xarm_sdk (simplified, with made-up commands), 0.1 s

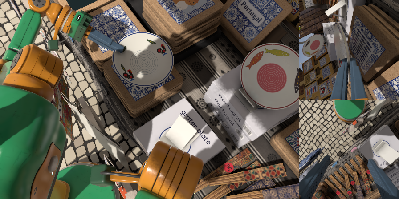R 328 27 1072, 0 0 -100, 0 100 0, 80. L 150 395 924, 91 -12 -41, -40 7 -91, 5. Camera 310 -27 1600, -6 40 -92, 98 20 2
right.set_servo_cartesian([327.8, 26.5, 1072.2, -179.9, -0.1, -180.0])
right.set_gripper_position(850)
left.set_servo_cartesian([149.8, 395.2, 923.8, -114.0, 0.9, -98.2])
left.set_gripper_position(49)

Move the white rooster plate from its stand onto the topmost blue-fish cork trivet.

right.set_servo_cartesian([327.7, 26.5, 1072.2, -180.0, 0.0, -180.0])
left.set_servo_cartesian([146.2, 395.6, 899.4, -113.6, -0.2, -96.2])
left.set_gripper_position(1)
